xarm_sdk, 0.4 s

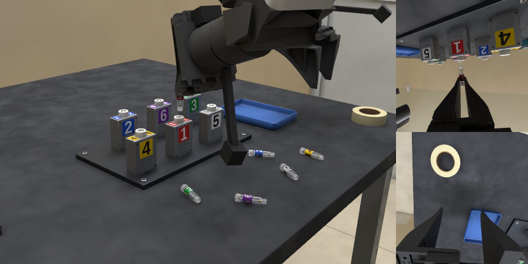R 397 -302 79, 2 0 -100, 1 100 0, 75. L 496 11 109, 82 -44 -36, 47 88 0, 9. Camera 132 534 295, 50 -78 -36, -84 -55 2
right.set_servo_cartesian([397.5, -301.5, 79.2, 179.8, 1.3, 179.7])
right.set_gripper_position(850)
left.set_servo_cartesian([495.8, 10.7, 109.1, 179.6, 69.1, 151.5])
left.set_gripper_position(100)

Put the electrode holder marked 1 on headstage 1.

left.set_servo_cartesian([497.4, 12.0, 99.9, 179.6, 68.9, 151.9])
left.set_gripper_position(0)
